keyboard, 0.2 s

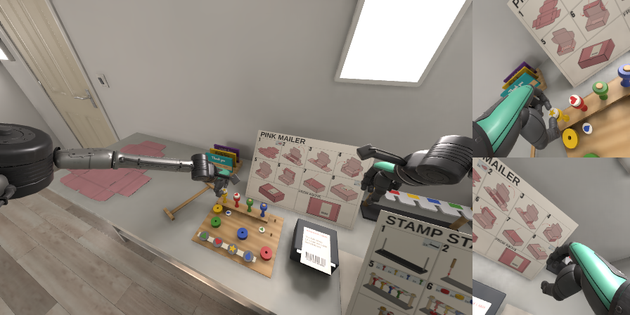R 375 355 314, -1 100 1, 45 0 90, 35, tips 15 22 124, 24 72 125, 6 72 125, -10 40 66, -22 39 60. L -58 487 449, -2 100 -1, -38 -2 -93, 7, tips 18 -31 106, 18 -62 108, 6 -45 63, -10 -43 56, -22 -42 51. Base. Head 9 31. Camera 570, -1 58 81, 100 1 0

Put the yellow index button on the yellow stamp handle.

L> f3 w1 x7
